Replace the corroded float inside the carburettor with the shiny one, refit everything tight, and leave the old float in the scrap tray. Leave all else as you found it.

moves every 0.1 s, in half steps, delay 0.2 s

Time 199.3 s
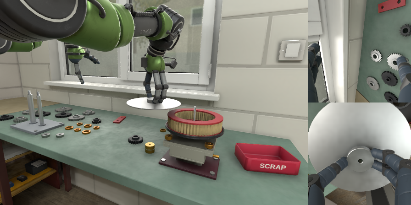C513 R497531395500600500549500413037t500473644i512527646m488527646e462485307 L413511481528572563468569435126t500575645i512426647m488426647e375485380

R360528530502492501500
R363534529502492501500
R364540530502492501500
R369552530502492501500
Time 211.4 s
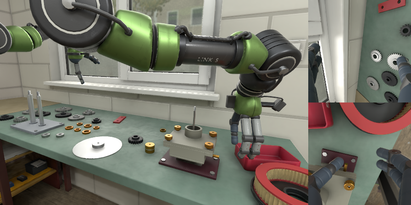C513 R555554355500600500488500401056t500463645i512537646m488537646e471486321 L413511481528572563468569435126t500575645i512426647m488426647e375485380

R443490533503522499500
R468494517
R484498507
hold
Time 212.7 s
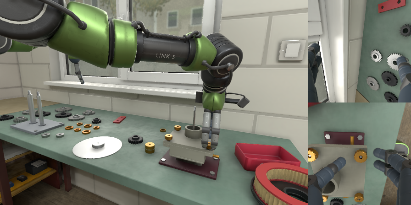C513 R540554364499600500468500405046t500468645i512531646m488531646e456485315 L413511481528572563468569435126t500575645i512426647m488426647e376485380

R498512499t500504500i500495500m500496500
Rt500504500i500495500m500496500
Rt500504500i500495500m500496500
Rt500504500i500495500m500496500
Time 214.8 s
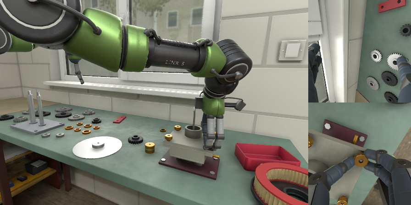C513 R540557364500600499517499401012t500485644i512516646m488513646e463486318 L413511481528572563468569435126t500575645i512426647m488426647e375485380

R504498502502416501500
R505498503502452501500
hold
hold
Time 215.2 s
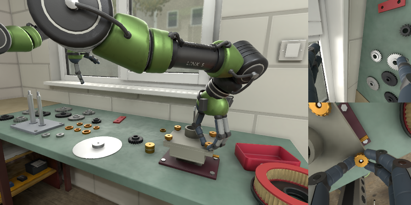C513 R539557363500600500564500423012t500485644i512516646m488514646e471486321 L413511481528572563468569435126t500575645i512426647m488426647e376485380

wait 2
R504498500t500513494i500489496m500489496
R504498497t500501500i500499500m500499500
R510498490t500499500i500501500m500501500
R514498478t500498500i500503500m500503500
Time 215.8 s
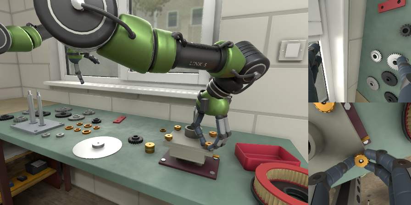C513 R540557363499600500566500425013t500485644i512516646m488514646e472486321 L413511481528572563468569435126t500575645i512426647m488426647e376485380

R509498464t500498499i500504500m500504500
R502500451t500497499i500507500m500509500
R506500444t500499499
R522500448
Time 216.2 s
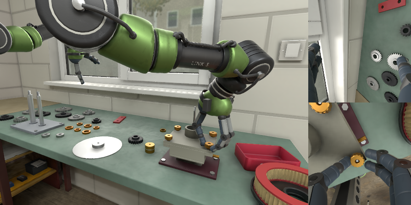C513 R541557361500600501566501425027t500474646i512519646m488517646e471486321 L413512482528572563468569435126t500575645i512426647m488426647e375485380

R542500466t500505499
R553500491
R548500520t500504499
R535498540t500502500
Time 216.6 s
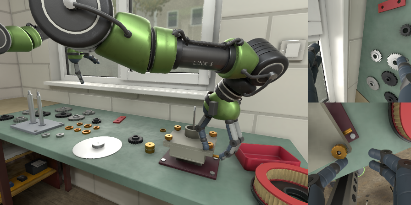C513 R543557353499600501566501425034t500472645i512523646m488523646e472486321 L413511481528572563468569435126t500575645i512426647m488426647e375485380

R508500548
R482500545t500497501
R460498526
R447498505t500494501
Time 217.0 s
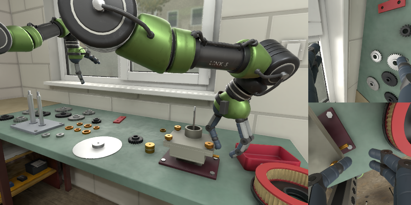C513 R549557358500600500566500425028t500479644i512524646m488524646e479486323 L414511481528572563468569435126t500575645i512426647m488426647e376485380

R448498478
R456500455t500496501
R485500444
R513500448t500505500
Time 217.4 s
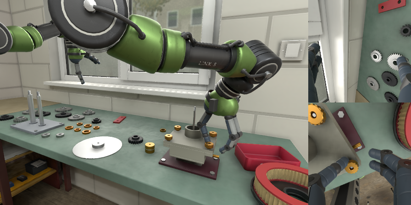C513 R544557362500600500566500425036t500470646i512524646m488524646e474486322 L413512482528572563468569435126t500575645i512426647m488426647e375485380

R539500467t500507499
R553500491t500508499
R549500518t500507499
R540498540
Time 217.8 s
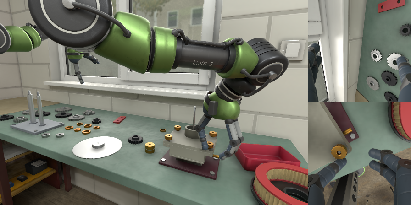C513 R543557353499600500566501425036t500471646i512524646m488524646e474486322 L413511481528572563468569435126t500575645i512426647m488426647e375485380

R510500549
R482498545
R460496526t500497501
R446496502t500495501
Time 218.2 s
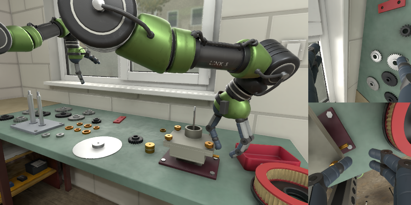C513 R549557359499600500566501425028t500479645i512524646m488524646e479486323 L414512481528572563468569435126t500575645i512426647m488426647e376485380

R448498478t500494501
R454500454
R482500442
R513498448t500506499
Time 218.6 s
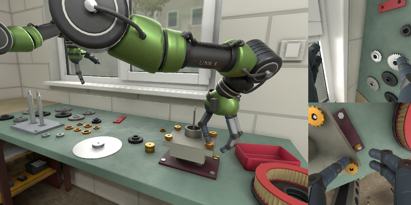C513 R544557362500600501566500425036t500470646i512524646m488524646e474486322 L413512482528572563468569435126t500575645i512426647m488426647e375485380

R539500467t500507499
R553500491t500507498
R549500518t500505499
R538498539
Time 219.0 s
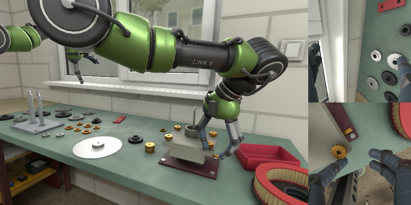C513 R543557353500600501566501425035t500472646i512524646m488524646e472486321 L413511481528572563468569435126t500575645i512426647m488426647e375485380

R508498548
R480498544t500498501
R459498525t500497501
R446498507t500495501
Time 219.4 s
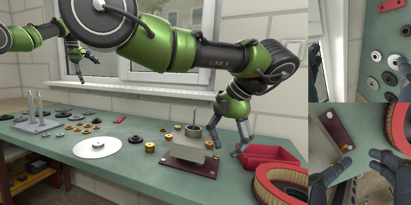C513 R550557358499600500566501425028t500478645i512524646m488524646e479486323 L414512481528572563468569435126t500575645i512426647m488426647e376485380

R447498505t500494501
R452498508
hold
R487498507t500501500
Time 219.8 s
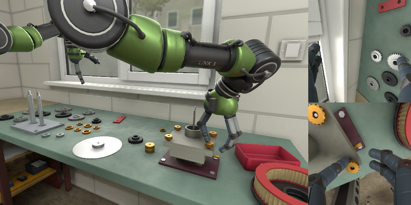C513 R542557362500600500566500425034t500473646i512524646m488524646e472486322 L413511482528572563468569435126t500575645i512426647m488426647e375485380

R496500503t500502500
hold
hold
hold
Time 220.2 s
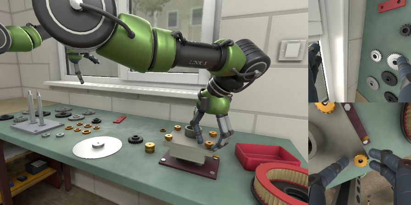C513 R540556363500600500566500425033t500473646i512524646m488524646e471486321 L413511481528572563468569435126t500575645i512426647m488426647e375485380

R507498488
R514498475
R508500461
R498500453
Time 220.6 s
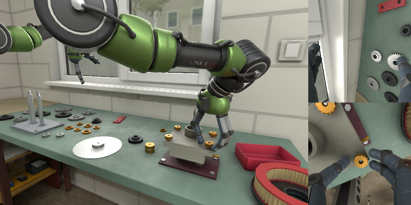C513 R540557363500600500566500425032t500475646i512524646m488524646e472486321 L413511481528572563468569435126t500575645i512426647m488426647e375485380

R503500449
R518500451t500506499
R541498468t500508498
R553498491t500509498
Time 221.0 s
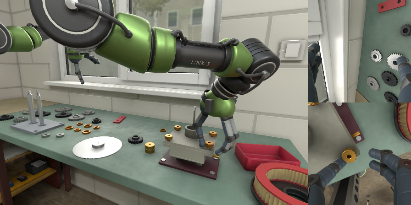C513 R541557356499600501566501425038t500469647i512524646m488524646e471486321 L413512482528572563468569435126t500575645i512426647m488426647e375485380

R549498518
R536500538
R506500547t500499500
R481498542t500497501
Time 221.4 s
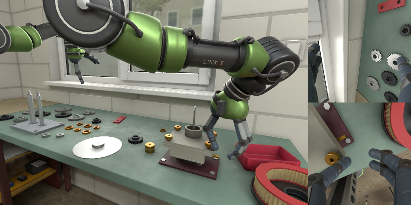C513 R547556354500600500566501425029t500478645i512524646m488524646e476486322 L413511481528572563468569435126t500575645i512426647m488426647e376485380

R459496525
R448498503t500496501
R448498478t500495501
R454500454t500496501
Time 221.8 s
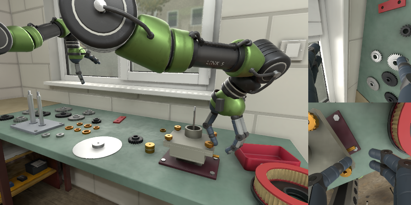C513 R547556362500600500566500425029t500478645i512524646m488524646e476486323 L413511481528572563468569435126t500575645i512426647m488426647e375485380

R482500442t500503499
R514498446t500506499
R539500467t500508499
R553500491t500508499
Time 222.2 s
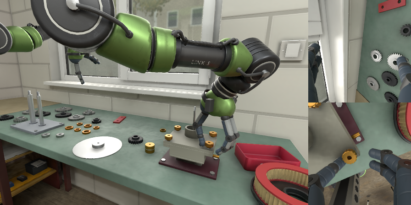C513 R541556357500600500566501425039t500468647i512524646m488524646e470486321 L413511482528572563468569435126t500575645i512426647m488426647e375485380

R548500520
R536500538
R506500547
R481498542
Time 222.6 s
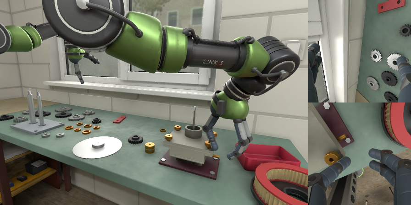C513 R548556355500600500566501425029t500478645i512524646m488524646e478486323 L413511481528572563468569435126t500575645i512426647m488426647e376485380

R459498525t500497500
R448498503t500496501
R448498478t500495501
R458500456t500497501
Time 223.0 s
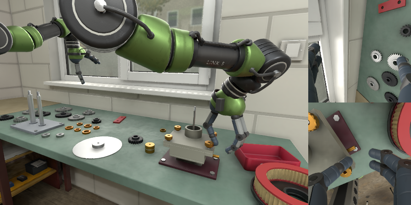C513 R547556362500600500566500425029t500478645i512524646m488524646e476486323 L413511481528572563468569435126t500575645i512426647m488426647e376485380

R484500443
R514500446t500505499
R540500465t500507498
R553500491t500508498
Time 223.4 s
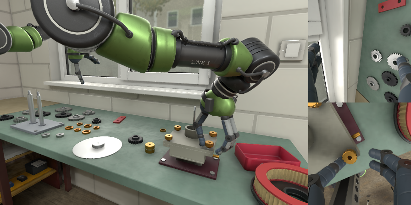C513 R541556356500600501566501425038t500468647i512524646m488524646e471486321 L413511481528572563468569435126t500575645i512426647m488426647e375485380

R549498518t500506499
R538498539t500503500
R508498548
R481498542t500498501
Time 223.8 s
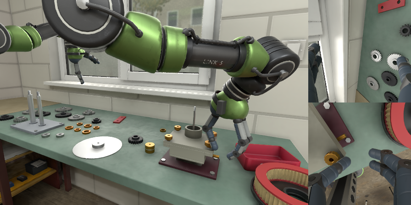C513 R547556354500600500566501425029t500477644i512524646m488524646e476486322 L413511481528572563468569435126t500575645i512426647m488426647e376485380

R460498523t500497501
R448498508t500496501
R447498505t500495501
R450498507t500496500
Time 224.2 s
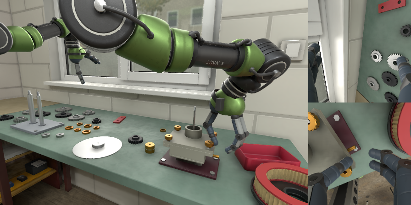C513 R548556361500600500566500425027t500479645i512524646m488524646e477486323 L414511482528572563468569435126t500575645i512426647m488426647e376485380

R469496506
hold
R496500503t500501500
hold
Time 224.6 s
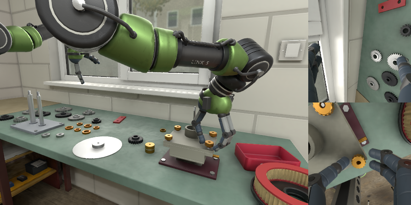C513 R540556363500600500566500425033t500474645i512524646m488524646e471486321 L413511481528572563468569435126t500575645i512426647m488426647e375485380

hold
hold
R496500498500538500500t500505500i500496500m500496500
R496500498500572500500
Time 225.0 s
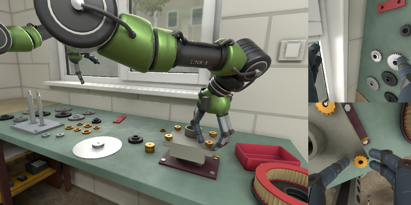C513 R540556363500600500566500425032t500474645i512524646m488524646e472486321 L413512481528572563468569435126t500575645i512426647m488426647e375485380

R498500499500570500500t500505500m500496500
Rt500505500i500496500m500496500
Rt500505500i500496500m500496500
Rt500505500m500496500
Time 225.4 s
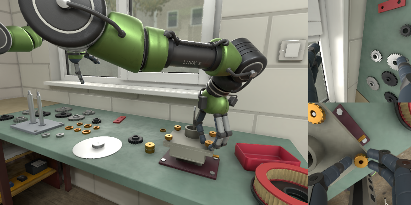C513 R540556363499600500543500410024t500479645i512520646m488520646e467486320 L413511481528572563468569435126t500575645i512426647m488426647e375485380

R499500497t500505500i500496500m500496500
Rt500501500i500500501m500499500
Rt500505498i500497499m500497499
R499500497500498500500t500509496i500494498m500494498
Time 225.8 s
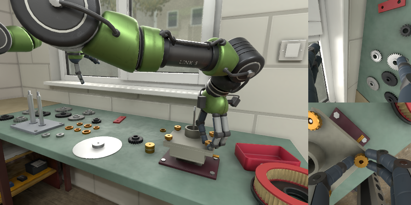C513 R540556364500600500536500407018t500483646i512517646m488518647e466486319 L413511481528572563468569435126t500575645i512426647m488426647e376485380

R498500499500478500500t500511495i500492497m500492497
R499498497500458500500
R499496497500450500500t500510496i500492497m500491497
R499494497500454500500t500506498i500495498m500494498
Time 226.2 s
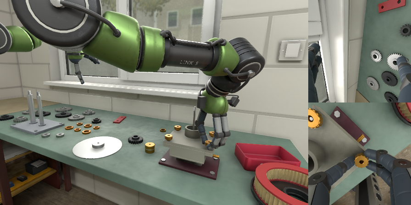C513 R540556364500600500545500411015t500485645i512517646m488517646e468486320 L413511481528572563468569435126t500575645i512426647m488426647e375485380

R499492497500462500500t500508498i500494498m500493498
R499490497500470500500t500509497i500493498
R499488497500476500500
R498488499500480500500
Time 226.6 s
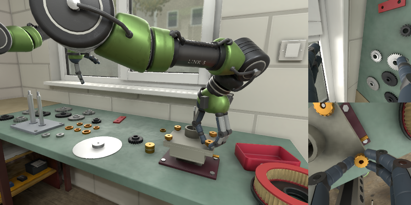C513 R540555363500600500565500424015t500484645i512516646m488517646e471486321 L413511481528572563468569435126t500575645i512426647m488426647e375485380

R498488499500482500500t500508497i500495498m500494498
R498486499500482500500t500507497
R501486498500482500500
R499486497500484500500t500507498
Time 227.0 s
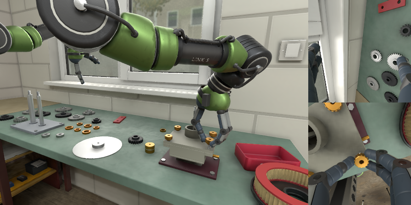C513 R540554363500600500572500431015t500484645i512517646m488517646e472486321 L413511481528572563468569435126t500575645i512426647m488426647e375485380

hold
R498492499
hold
hold
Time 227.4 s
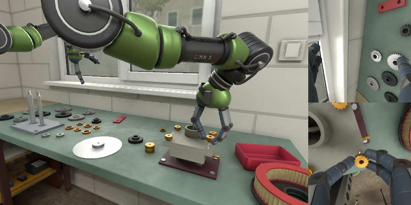C513 R540552363500600500578500437016t500484645i512517646m488517646e473486322 L413511481528572563468569435126t500575645i512426647m488426647e375485380

hold
R498486499
R501472498500502500500
R506466497500516500500
R515472494500534500500
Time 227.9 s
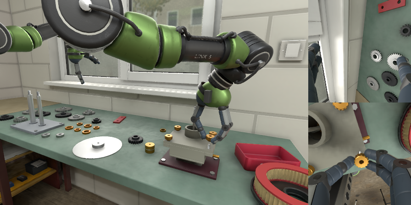C513 R540551363500600500578500437016t500484645i512517646m488517646e473486322 L413511481528572563468569435126t500575645i512426647m488426647e375485380

R524490490500558500500
R531508490500578500500
R535520487500590500500
R537526486500594500500
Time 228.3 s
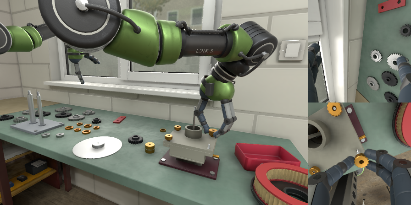C513 R543547363500600500563500422016t500484645i512517646m488517646e472486321 L413511481528572563468569435126t500575645i512426647m488426647e375485380

R537530486501594498500t500509497i500493498m500493498
R539534487501594498500t500510496m500492497
R537542486501594498500i500492497
R537556486499592497500m500491497
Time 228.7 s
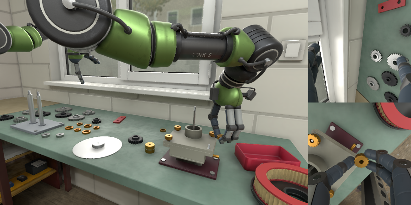C513 R549552361499600500514500401015t500484645i512517646m488517646e469486321 L413511481528572563468569435126t500575645i512426647m488426647e375485380

R529582489499576497500
R521604491499556497500
R512604495499532497500
R505592496
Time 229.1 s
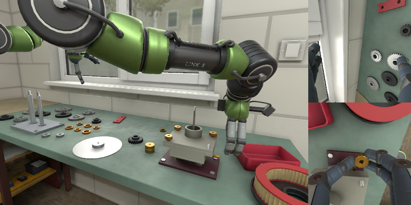C513 R555562359499600500465500406015t500485645i512517646m488517646e469486321 L413511481528572563468569435126t500575645i512426647m488426647e376485380

R501568498
R497546496
R496524498
hold
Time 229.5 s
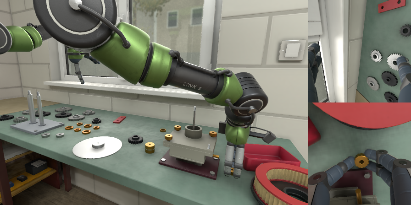C513 R556576359500600500456499410015t500485645i512517646m488517646e472486321 L413511481528572563468569435126t500575645i512426647m488426647e376485380

R498502499
hold
hold
hold
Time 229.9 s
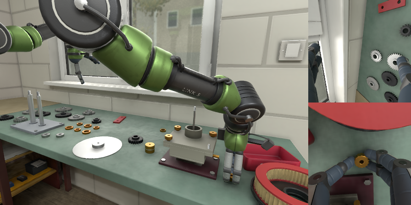C513 R556579359500600499456500410015t500485645i512517646m488517646e473486322 L413511481528572563468569435126t500575645i512426647m488426647e375485380

hold
hold
R500500500
hold
hold
R498500499
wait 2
R498502499t500504499i500496499m500495499
Rt500501500i500499500m500499500
Rt500498500i500501500m500502500
Rt500497500i500503500m500503500
R498502499t500496500i500504500m500504500
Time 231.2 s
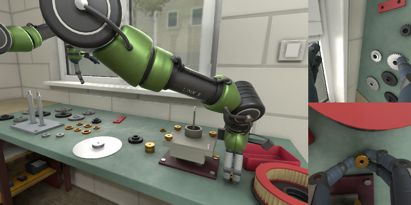C513 R556579359500600500456500410016t500484645i512517646m488517646e474486322 L413511481528572563468569435126t500575645i512426647m488426647e376485380

R498498499t500490500i500509500m500509500
R498486499t500488500i500510500m500510500
R498470499t500488500i500510500m500510500
R501440498t500495500i500502500m500503500
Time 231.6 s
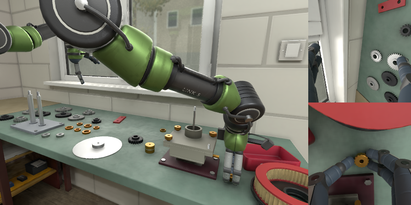C513 R556579359500600499456500410028t500478645i512523646m488523646e473486322 L413511481528572563468569435126t500575645i512426647m488426647e376485380

R498414499t500500501m500499500
R496392503
R495382509
R491390529500502500500t500501500
